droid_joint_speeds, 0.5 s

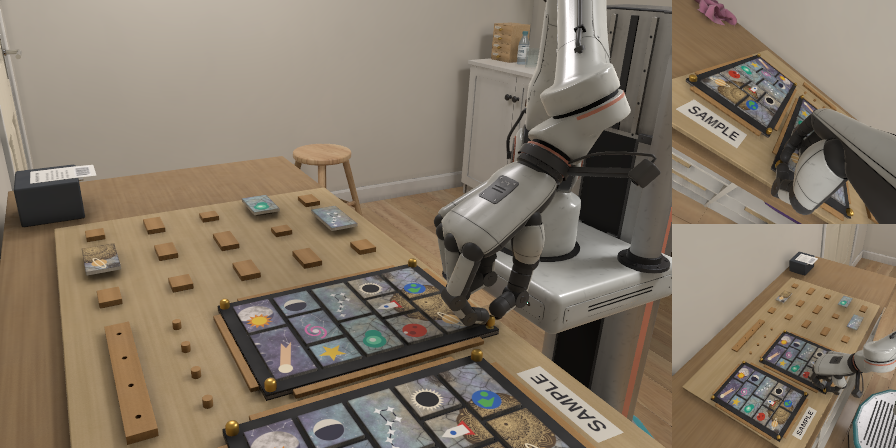R joints -49 -4 125 -57 50 66, 447 310 31, 0 0 -100, 100 -4 0, 0, tips 25 53 155, 27 79 157, 9 64 89, -15 61 79, -31 59 72. Torso joints 380. Base. Camera 910 820 442, -41 -82 -39, -89 45 0

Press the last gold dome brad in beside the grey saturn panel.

[0.00, 0.01, 0.01, -0.01, -0.01, 0.01, 1.00, 0.000, 0.000, 0.000, 0.000, 0.000, 0.000, 0.000, 0.000, 0.000, 0.000, 0.000, 0.000, 0.000, 0.000, 0.000, 0.000, 0.000, 0.000, 0.000]
